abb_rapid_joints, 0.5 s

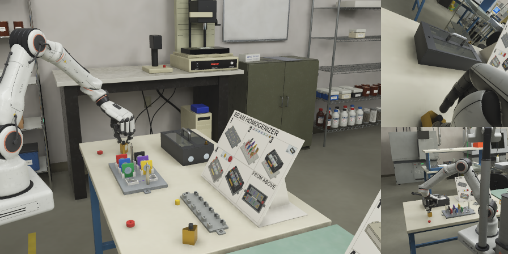R joints -33 25 102 -64 67 91, 616 204 68, 0 0 -100, 64 -77 0, 8, tips 22 45 177, 22 88 178, 9 61 105, -14 57 94, -30 55 84. Torso joints 529. Camera -135 -1315 625, 58 76 -29, 80 -60 0
MoveAbsJ [-32.8,25.0,101.6,-63.6,67.4,91.1], vmax, fine, tool0;
g_MoveTo 8.1;
Set_thumb [21.6,45.1,177.0];
Set_index [22.0,87.7,177.9];
Set_middle [9.2,61.4,105.0];
Set_ring [-14.0,56.8,94.0];
Set_little [-30.2,55.4,84.3];
Set_torso [528.5];

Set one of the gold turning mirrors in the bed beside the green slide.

MoveAbsJ [-32.8,25.3,102.0,-63.8,66.7,92.1], vmax, fine, tool0;
g_MoveTo 0.2;
Set_thumb [21.6,51.4,176.8];
Set_index [22.0,83.7,177.9];
Set_middle [9.1,61.5,104.5];
Set_ring [-14.1,56.8,94.0];
Set_little [-30.5,55.9,84.2];
